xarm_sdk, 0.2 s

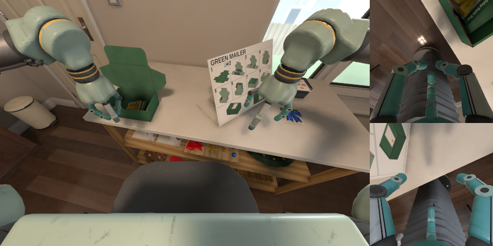R 393 -264 158, 0 0 -100, -93 -36 0, 109, tips 0 -63 147, 54 32 146, -54 31 147. L 390 250 161, 0 0 -100, 94 -34 0, 21, tips 0 19 147, 16 -9 146, -16 -9 146. Base. Head 0 52. Camera 101 1 487, 62 0 -79, 0 -100 0
right.set_servo_cartesian([393.1, -263.5, 157.9, 180.0, 0.0, -69.2])
right.set_gripper_position(655)
right.move_thumb(0.0, -62.9, 146.6)
right.move_index(54.2, 31.7, 146.2)
right.move_middle(-54.2, 31.0, 146.8)
left.set_servo_cartesian([390.1, 250.4, 160.6, -179.8, 0.0, 70.2])
left.set_gripper_position(128)
left.move_thumb(0.0, 18.8, 146.6)
left.move_index(16.1, -9.3, 146.5)
left.move_middle(-16.4, -9.0, 146.3)
base.move(0.0, 0.0, 0.0)
head.move(-0.1, 51.6)

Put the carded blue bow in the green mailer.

right.set_servo_cartesian([421.6, -332.2, 144.7, 179.9, 0.1, -62.8])
right.move_thumb(0.0, -63.1, 146.6)
right.move_index(54.6, 31.9, 146.7)
right.move_middle(-53.9, 31.2, 146.7)
left.set_servo_cartesian([390.2, 250.5, 160.5, -179.8, 0.0, 70.2])
left.set_gripper_position(127)
left.move_thumb(0.0, 18.9, 146.6)
left.move_index(16.5, -9.2, 146.2)
left.move_middle(-16.6, -9.2, 146.5)
head.move(0.0, 51.6)
